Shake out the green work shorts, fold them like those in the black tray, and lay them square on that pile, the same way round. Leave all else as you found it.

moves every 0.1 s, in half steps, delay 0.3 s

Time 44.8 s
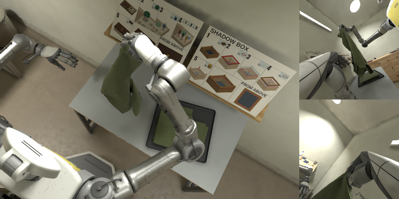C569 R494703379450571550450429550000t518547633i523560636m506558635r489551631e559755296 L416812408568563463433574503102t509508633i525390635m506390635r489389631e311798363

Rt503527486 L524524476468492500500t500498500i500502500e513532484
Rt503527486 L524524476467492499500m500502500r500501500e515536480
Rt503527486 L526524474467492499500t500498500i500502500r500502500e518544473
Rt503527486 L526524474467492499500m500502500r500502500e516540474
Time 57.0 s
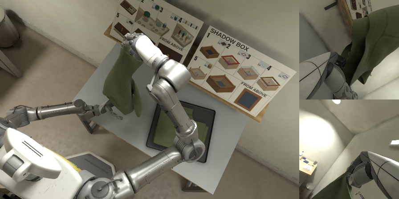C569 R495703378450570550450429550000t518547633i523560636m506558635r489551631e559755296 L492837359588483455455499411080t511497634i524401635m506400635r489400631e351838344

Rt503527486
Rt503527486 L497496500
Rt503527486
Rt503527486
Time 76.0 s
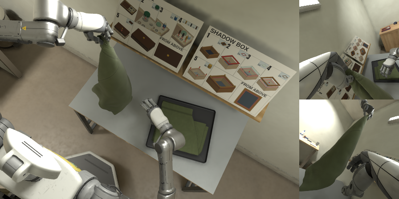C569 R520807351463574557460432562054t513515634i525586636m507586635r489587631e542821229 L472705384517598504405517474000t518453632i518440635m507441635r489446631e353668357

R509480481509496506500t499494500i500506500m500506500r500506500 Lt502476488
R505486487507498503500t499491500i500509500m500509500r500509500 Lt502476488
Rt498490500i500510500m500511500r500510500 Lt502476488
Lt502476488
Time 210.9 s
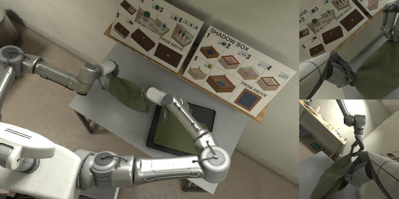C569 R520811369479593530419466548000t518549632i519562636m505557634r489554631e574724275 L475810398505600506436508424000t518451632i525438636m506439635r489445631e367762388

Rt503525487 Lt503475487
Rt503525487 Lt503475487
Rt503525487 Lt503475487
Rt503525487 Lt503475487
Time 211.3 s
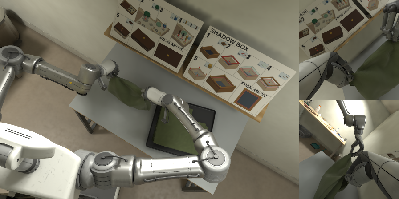C569 R520811369479593530419466548000t518549632i519562636m505557634r489554631e574724275 L475810398505600506436508424000t518451632i525438636m506439635r489445631e367762388

Rt503525487 Lt503475487
Rt503525487 Lt503475487
Rt503525487 Lt503475487
Rt503525487 Lt503475487
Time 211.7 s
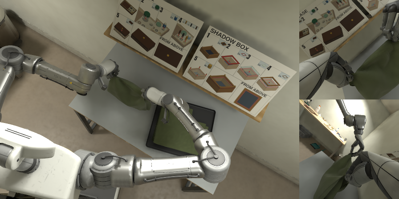C569 R520811369479593530419466548000t518549632i519562636m505557634r489554631e574724275 L475810398505600506436508424000t518451632i525438636m506439635r489445631e367762388

Rt503525487 Lt503475487
Rt503525487 Lt503475487
Rt503525487 Lt503475487
Rt503525487 Lt503475487
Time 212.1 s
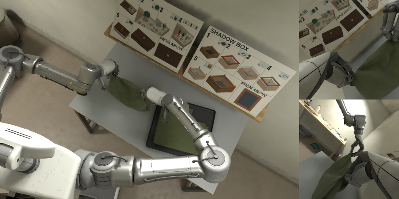C569 R520811369479593530419466548000t518549632i519562636m505557634r489554631e574724275 L475810398505600506436508424000t518451632i525438636m506439635r489445631e367762388

Rt503525487 Lt503475487
Rt503525487 Lt503475487
Rt503525487 Lt503475487
Rt503525487 Lt503475487
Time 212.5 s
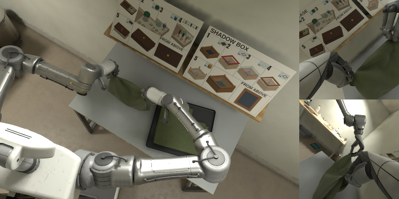C569 R520811369479593530419466548000t518549632i519562636m505557634r489554631e574724275 L475810398505600506436508424000t518451632i525438636m506439635r489445631e367762388

Rt503525487 Lt503475487
Rt503525487 Lt503475487
Rt503525487 Lt503475487
Rt503525487 Lt503475487
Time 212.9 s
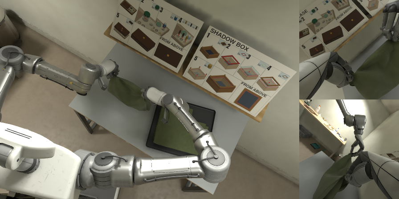C569 R520811369479593530419466548000t518549632i519562636m505557634r489554631e574724275 L475810398505600506436508424000t518451632i525438636m506439635r489445631e367762388

Rt503525487 Lt503475487
Rt503525487 Lt503475487
Rt503525487 Lt503475487
Rt503525487 Lt503475487
R497496499502500499500t503525487 L496496499501498497500t503475487
R495492504508498498500t503525487 L491494499505496496500t503475487
R492490507513496494500t503525487 L487490498511494494500t503475487
R490488509516494491500t503525487 L486490496513492494500t503475487
R491486511520494489500t503525487 L486488496512492492500t503475487
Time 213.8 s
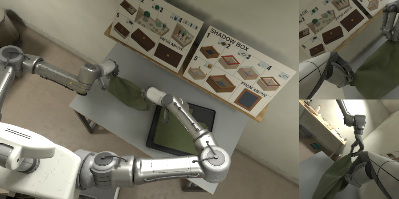C569 R520811369479593530419466548000t518549632i519562636m505557634r489554631e574724275 L475809398506600507436509424000t518451632i525438636m506439635r489445631e366762388

R492486513520492489500t503525487 L484488497514492491500t503475487
R492488513520492489500t503525487 L484488497516490491500t503475487
R490486514522492489500t503525487 L484488497516490491500t503475487
R490486514524492488500t503525487 L482488497516490491500t503475487e494512496
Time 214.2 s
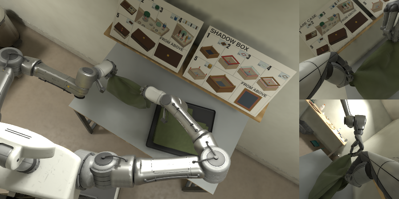C569 R519809372483590540415466541000t518549632i519562636m505557634r489554631e574724275 L473808399510598515441518421000t518451632i525438636m506439635r489445631e364765387

R490486514524490488500t503525487 L482488495516490491500t503475487e496512495
R490486516524490488500t503525487 L482486497518488490500t503475487e498514494
R490486516524492488500t503525487 L482488497518488492500t503475487
R490486516523492486500t503525487 L482490497517490493500t503475487
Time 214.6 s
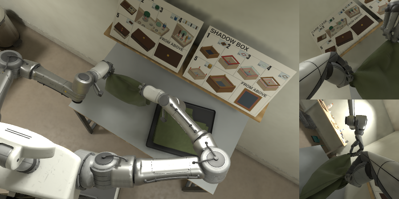C569 R518806376487584552410468530000t518549632i519562636m505557634r489554631e574726275 L470805399515595527448531420000t518451632i525438636m506439635r489445631e362768386

R490486516523492486500t503525487 L484488497516490491500t503475487
R490486514522492489500t503525487 L484488497516490491500t503475487
R492486513522492489500t503525487 L484488497516490491500t503475487
R492488513522492489500t503525487 L484490497516490491500t503475487
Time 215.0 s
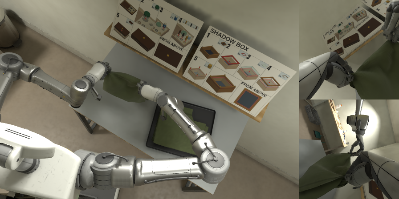C569 R516804381490575565406472519000t518549632i519562636m505557634r489554631e574728275 L467803399519590540457544421000t518451632i525438636m506439635r489445631e361772385

R492488513520492489500t503525487 L486490496515490493500t503475487
R492488513518492492500t503525487 L487492498513492494500t503475487
R493490511517494493500t503525487 L487492498513492494500t503475487e502504499
R494492508515496493500t503525487 L489492497511494494500t503475487
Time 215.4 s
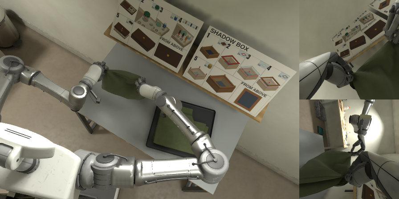C569 R515801384492565576403478509000t518549632i519562636m505557634r489554631e575732274 L464801399521583552467556424000t518451632i525438636m506440635r489445631e361775383

R495492504509498495500t503525487 L492494496505496496500t503475487
Rt503525487 Lt503475487
Rt503525487 Lt503475487
R497498497t503525487 Lt503475487
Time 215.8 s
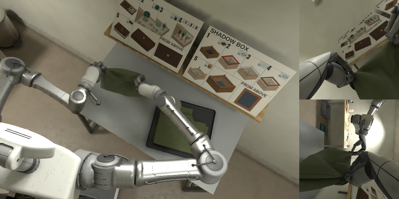C569 R514799388492555583401483502000t518549632i518562636m505557634r489554631e575737274 L462799400522577560474564428000t518451632i525438636m506440635r489445631e362777382

Rt503525487 Lt503475487
Rt503525487 Lt503475487
Rt503525487 Lt503475487
Rt503525487 Lt503475487
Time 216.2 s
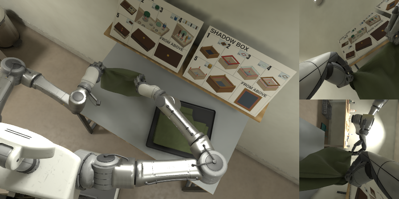C569 R514799388492555583401484501000t518549632i518562636m505557634r489554631e575737274 L462799399522577560474564428000t518451632i525438636m506440635r489445631e362777382

Rt503525487 Lt503475487
Rt503525487 Lt503475487
Rt503525487 Lt503475487
Rt503525487 L497498499502500499500t503475487
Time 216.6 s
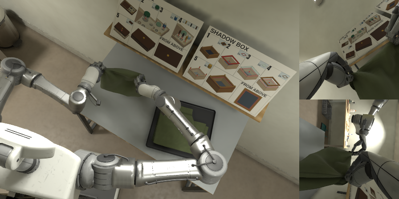C569 R514799388492555583401484501000t518549632i518562636m505557634r489554631e575737274 L462799399522577560474564428000t518451632i525438636m506440635r489445631e362777382

Rt503525487 Lt503475487
Rt503525487 Lt503475487
Rt503525487 Lt503475487
Rt503525487 Lt503475487
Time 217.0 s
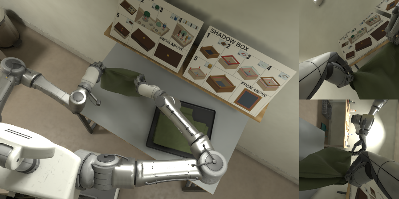C569 R514799388492555583401484501000t518549632i518562636m505557634r489554631e575737274 L462799400522576561474565428000t518451632i525438636m506440635r489445631e362777382

Rt503525487 Lt503475487 B499497500
Rt503525487 Lt503475487 B497491500
Rt503525487 L499496496t503475487 B494482500
Rt503525487 Lt503475487 B491473500
Rt503525487 Lt503475487 B489466501
Rt503525487 Lt503475487 B487459501
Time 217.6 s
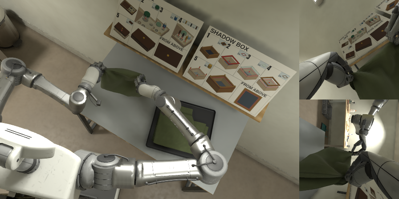C569 R515799387492555583401484501000t518549632i518562636m505557634r489554631e576737273 L463799399522576561475565428000t518451632i525438636m506440635r489445631e363777381

Rt503525487 Lt503475487 B485452500
Rt503525487 Lt503475487 B483447500
Rt503525487 Lt503475487 B481444500
Rt503525487 Lt503475487 B480440501
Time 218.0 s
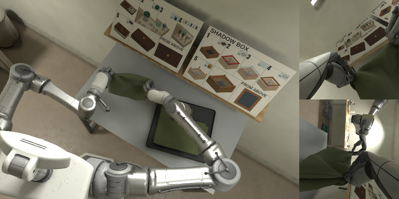C569 R528799380492555583401484501000t518549632i518562636m505557634r489554631e589737266 L476799391522576561475565428000t518451632i525438636m506440635r489445631e376777374

Rt503525487 Lt503475487 B480438501
Rt503525487 Lt503475487 B480437500
Rt503525487 Lt503475487 B480438500
Rt503525487 Lt503475487 B480440500
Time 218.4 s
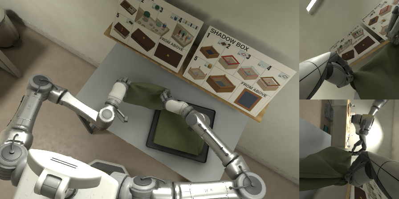C569 R550799367492555583401484501000t518549632i518562636m505557634r489554631e611737253 L498799379522576561475565428000t518451632i525438636m506440635r489445631e398777361

Rt503525487 Lt503475487 B481443500
Rt503525487 Lt503475487 B483447500
Rt503525487 Lt503475487 B485453501
Rt503525487 Lt503475487 B487459501
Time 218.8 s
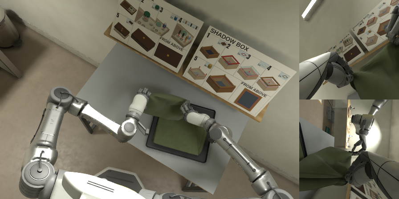C569 R577799351492555583401483501000t518549632i518562636m505557634r489554631e641737236 L525799363522576561475565428000t518451632i525438636m506440635r489445631e427777344

Rt503525487 Lt503475487 B489465500
Rt503525487 Lt503475487 B491473500
Rt503525487 Lt503475487 B494482500
Rt503525487 Lt503475487 B497490500
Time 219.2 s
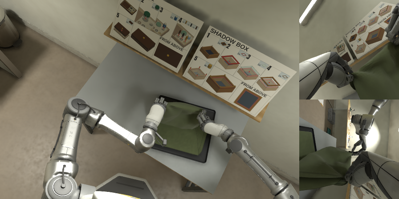C569 R593799342491555583401483501000t518549632i518562636m505557634r489554631e654737229 L541799354522576561475565428000t518451632i525438636m506440635r489445631e440777336

Rt503525487 Lt503475487
Rt503525487 Lt503475487
Rt503525487 Lt503475487
Rt503525487 Lt503475487
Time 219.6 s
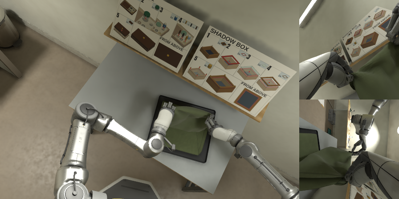C569 R601799337492555583401483501000t518549632i518562636m505557634r489554631e662737225 L549799349522576561475565428000t518451632i525438636m506440635r489445631e448777332

Rt503525487 Lt503475487
Rt503525487 Lt503475487
Rt503525487 Lt503475487
Rt503525487 Lt503475487
